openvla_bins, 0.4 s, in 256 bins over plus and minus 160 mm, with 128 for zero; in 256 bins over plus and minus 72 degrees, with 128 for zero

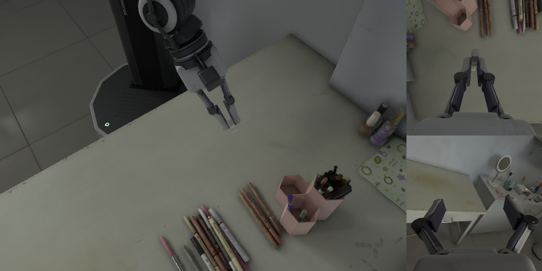R -650 -207 478, 27 83 -48, -87 0 -49, 96. L 45 -32 571, 45 74 50, -88 48 9, 10. Camera 607, -3 -55 -83

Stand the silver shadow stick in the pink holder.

128 128 128 128 128 128 255 163 141 114 97 103 107 0
